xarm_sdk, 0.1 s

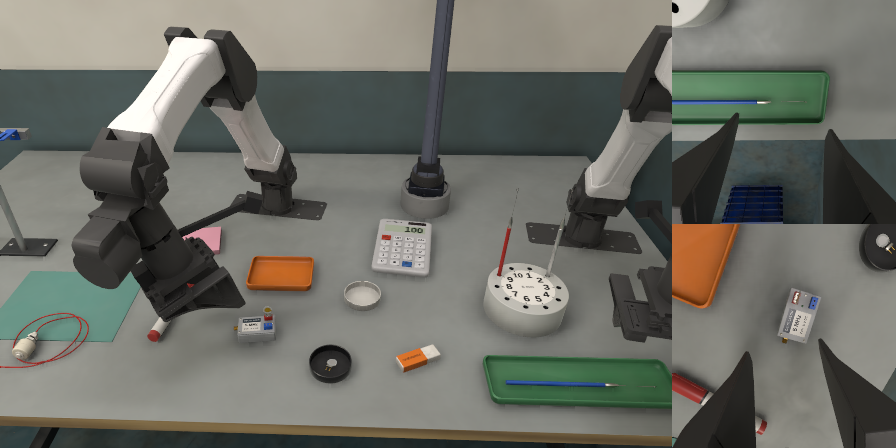R 410 -262 80, -11 29 -95, 71 69 12, 58. L 398 297 108, -3 1 -100, 4 100 1, 75. Camera 939 4 589, -81 -17 -57, -19 98 -1
right.set_servo_cartesian([409.6, -262.3, 80.4, 172.6, -16.4, 136.1])
right.set_gripper_position(658)
left.set_servo_cartesian([397.7, 296.6, 108.1, 179.3, -1.7, 177.5])
left.set_gripper_position(850)

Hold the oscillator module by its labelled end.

right.set_servo_cartesian([414.5, -258.8, 71.9, 175.0, -21.5, 121.5])
